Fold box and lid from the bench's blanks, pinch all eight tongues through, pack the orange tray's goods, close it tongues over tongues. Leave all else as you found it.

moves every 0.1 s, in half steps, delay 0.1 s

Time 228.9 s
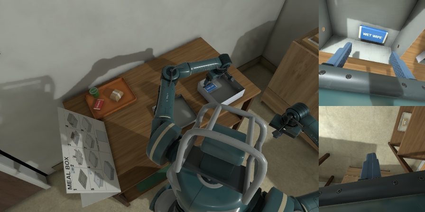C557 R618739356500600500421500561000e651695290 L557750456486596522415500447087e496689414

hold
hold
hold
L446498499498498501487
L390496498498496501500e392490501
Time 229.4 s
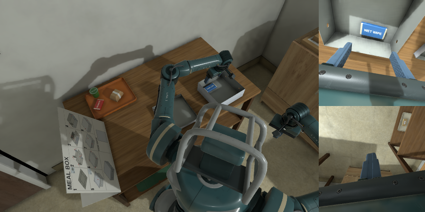C557 R618739356500600500421500561000e651695290 L557746456486596522415500447087e496687414

L360496499499494498500e366492494
L365496497499496498500
L367496496498496501500
L365496497498494501500
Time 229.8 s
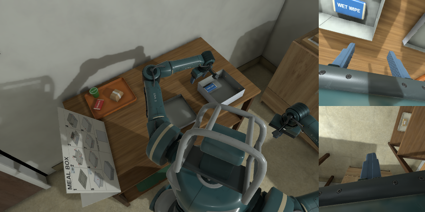C557 R618739356500600500421500561000e651695290 L532745456486597522417501445074e472686413

L363496498
L365496497500494500500
L368496498500494500500
L368496498498494501500
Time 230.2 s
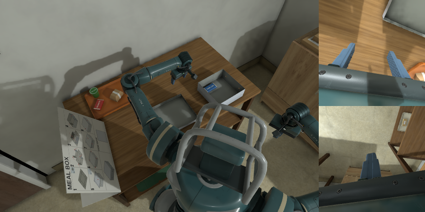C557 R618739356500600500421500561000e651695290 L503744455485597521419501442074e448691404

L368496498498496501500
L370496499500496500500
L369498499500494500500
L368500498
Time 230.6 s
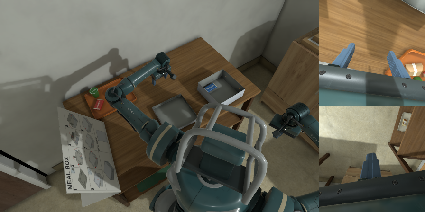C557 R618739356500600500421500561000e651695290 L475743454485597521421501439074e431699391

L368504498501496502500e458536441
L369504499501494502500e467538447
L369506499500494500500
L369506499500494500500
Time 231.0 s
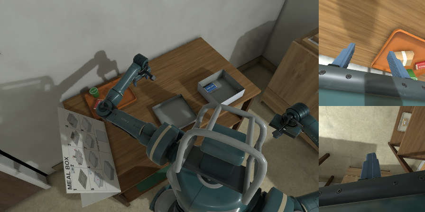C557 R618739356500600500421500561000e651695290 L450743454484597520423500436074e421706379

L368506498
L369506499501494502500e490516474
L369506499501494502500e494512483
L369506501500494500500e498502496
